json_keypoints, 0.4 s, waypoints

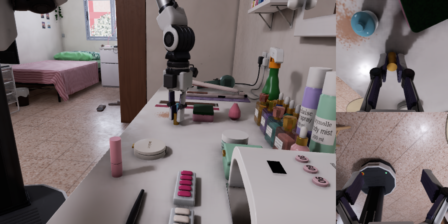R 680 -247 239, 0 0 -100, 0 -100 0, 96. L 537 496 28, 0 0 -100, 96 28 0, 15. Camera 1054 68 253, -76 58 -31, 60 80 2
{"right": {"points": [680.0, -247.3, 359.1, 679.8, -189.4, 239.1, 679.8, -305.4, 239.2]}, "left": {"points": [536.9, 495.9, 148.1, 554.0, 500.4, 28.1, 520.3, 490.7, 28.1]}}

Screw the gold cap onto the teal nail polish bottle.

{"right": {"points": [679.9, -247.4, 359.2, 679.7, -189.4, 239.2, 679.7, -305.4, 239.2]}, "left": {"points": [532.0, 499.4, 202.2, 540.8, 504.0, 82.2, 523.3, 494.4, 82.3]}}
